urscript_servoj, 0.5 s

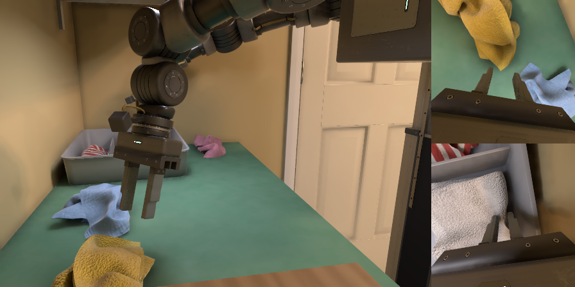R joints 78 30 -121 38 -44 8 -74, 694 -485 38, 28 -13 -95, 6 -99 16, 21. L joints 82 4 -111 51 -70 -10 5, 667 179 75, 21 22 -95, 72 -70 0, 43. Torso joints 782. Base. Camera 617 674 301, -16 -96 -24, -99 16 0
servoj([1.3685, 0.5198, -2.1152, 0.6661, -0.7689, 0.1445, -1.2924]) # right
rq_move(206) # right
servoj([1.4326, 0.0745, -1.9452, 0.8831, -1.2152, -0.1817, 0.0910]) # left
rq_move(155) # left
set_torso([0.782])
set_base([0.000, 0.000, 0.0000])

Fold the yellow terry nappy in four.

servoj([1.4628, 0.5769, -2.0929, 0.8833, -0.8587, 0.0116, -1.2286]) # right
rq_move(188) # right
servoj([1.4330, 0.0755, -1.9448, 0.8852, -1.2154, -0.1824, 0.0919]) # left
set_base([0.000, 0.000, 0.0004])
